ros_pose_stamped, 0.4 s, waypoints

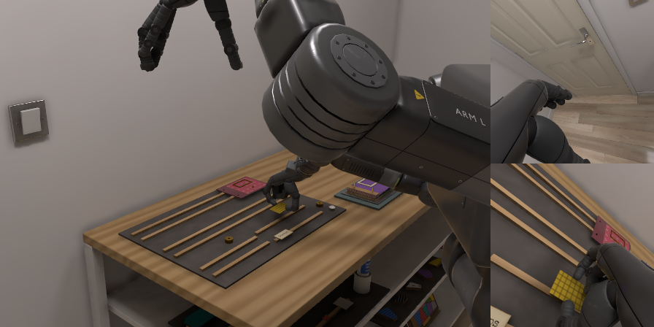R 346 -489 39, 1 0 -100, 82 -58 1, 18, tips 17 23 107, 17 69 108, 7 44 66, -10 41 59, -21 40 53. L 467 81 531, 0 0 -100, -100 0 0, 96, tips 15 12 123, 21 -106 124, 4 -106 125, -13 -107 122, -28 -104 102. Base. Camera 331 787 646, 8 -93 -35, -100 -9 0
right_pose: {position: {x: 0.3462, y: -0.4887, z: 0.0392}, orientation: {x: 0.887, y: 0.461, z: 0.002, w: 0.002}}
right_gripper: {position: 0.0182}
right_thumb: {thumb_x: 0.0174, thumb_y: 0.0232, thumb_z: 0.1068}
right_index: {index_x: 0.0170, index_y: 0.0693, index_z: 0.1085}
right_middle: {middle_x: 0.0065, middle_y: 0.0435, middle_z: 0.0659}
right_ring: {ring_x: -0.0097, ring_y: 0.0405, ring_z: 0.0589}
right_little: {little_x: -0.0215, little_y: 0.0404, little_z: 0.0534}
left_pose: {position: {x: 0.4670, y: 0.0815, z: 0.5306}, orientation: {x: 0.707, y: -0.707, z: -0.001, w: 0.001}}
left_gripper: {position: 0.0960}
left_thumb: {thumb_x: 0.0151, thumb_y: 0.0120, thumb_z: 0.1231}
left_index: {index_x: 0.0211, index_y: -0.1057, index_z: 0.1242}
left_middle: {middle_x: 0.0040, middle_y: -0.1062, middle_z: 0.1253}
left_ring: {ring_x: -0.0125, ring_y: -0.1069, ring_z: 0.1215}
left_little: {little_x: -0.0281, little_y: -0.1044, little_z: 0.1022}
base: {forward: 0.0000, left: 0.0000, turn_left: 0.000}

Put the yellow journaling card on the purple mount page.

right_pose: {position: {x: 0.3401, y: -0.4937, z: 0.0433}, orientation: {x: 0.885, y: 0.465, z: 0.001, w: 0.000}}
right_gripper: {position: 0.0033}
right_thumb: {thumb_x: 0.0171, thumb_y: 0.0267, thumb_z: 0.1058}
right_index: {index_x: 0.0174, index_y: 0.0639, index_z: 0.1067}
right_middle: {middle_x: 0.0066, middle_y: 0.0445, middle_z: 0.0649}
right_ring: {ring_x: -0.0106, ring_y: 0.0423, ring_z: 0.0572}
right_little: {little_x: -0.0212, little_y: 0.0406, little_z: 0.0531}
left_pose: {position: {x: 0.4672, y: 0.0819, z: 0.5305}, orientation: {x: 0.707, y: -0.707, z: -0.001, w: 0.000}}
base: {forward: -0.0001, left: 0.0001, turn_left: 0.000}
